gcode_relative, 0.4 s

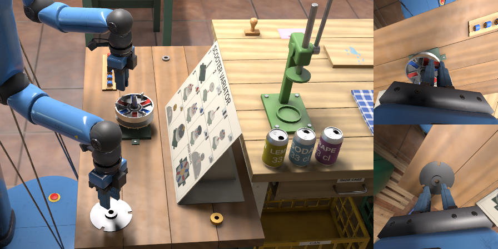R 328 -427 72, 0 0 -100, 65 76 0, 28. L 372 -15 132, 1 1 -100, 46 89 1, 13. Base. Camera 357 -1367 1169, 12 74 -66, 99 -12 6

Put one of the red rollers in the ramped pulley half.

T2 G91 G1 X4.6 Y-28.9 Z-5.8 A0.0 B0.0 C-2.4 S0.0
